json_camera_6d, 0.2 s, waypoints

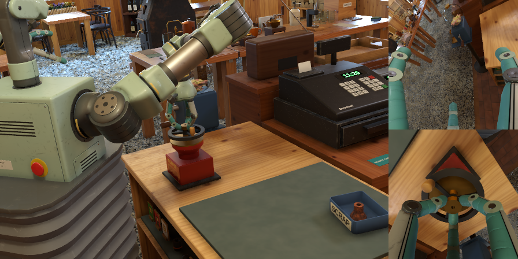R -29 -15 1478, 10 93 36, -65 -22 73, 23, tips 0 -19 146, 17 10 146, -17 10 146. L -483 -245 1543, 60 17 78, 73 29 -62, 142, tips 0 82 147, 71 -41 147, -71 -41 147. Base. Camera 1590, -10 -93 -36
{"right": {"position": [-0.029, -0.015, 1.478], "rotation": [-0.752, 0.306, -0.584, -0.652, -0.215, 0.727], "gripper": 0.023, "thumb": [0.000, -0.019, 0.146], "index": [0.017, 0.010, 0.146], "middle": [-0.017, 0.010, 0.146]}, "left": {"position": [-0.483, -0.245, 1.543], "rotation": [0.331, -0.942, -0.051, 0.729, 0.289, -0.621], "gripper": 0.142, "thumb": [0.000, 0.082, 0.147], "index": [0.071, -0.041, 0.147], "middle": [-0.071, -0.041, 0.147]}, "base": [0.000, 0.000, 0.000]}

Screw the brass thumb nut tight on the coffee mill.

{"right": {"position": [-0.029, -0.021, 1.476], "rotation": [-0.298, 0.373, -0.879, -0.950, -0.020, 0.313], "gripper": 0.028, "thumb": [0.000, -0.023, 0.146], "index": [0.020, 0.012, 0.146], "middle": [-0.019, 0.012, 0.146]}, "left": {"position": [-0.483, -0.245, 1.543], "rotation": [0.331, -0.942, -0.052, 0.729, 0.290, -0.620], "gripper": 0.142, "thumb": [0.000, 0.082, 0.147], "index": [0.071, -0.041, 0.147], "middle": [-0.071, -0.041, 0.147]}, "base": [0.000, 0.000, 0.000]}
